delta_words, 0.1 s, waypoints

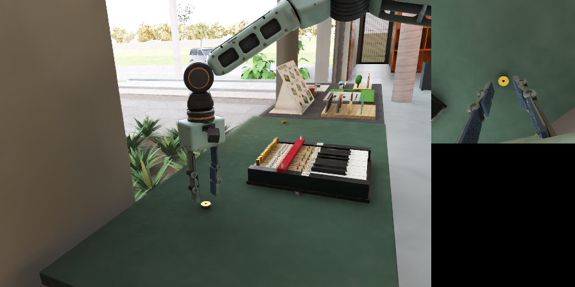R -45 366 715, -1 100 0, -81 -1 -59, 44. Base. Camera 405, -2 32 95, 100 5 0

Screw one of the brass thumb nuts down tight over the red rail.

R left 1 down 10 ccw 3 B499500500
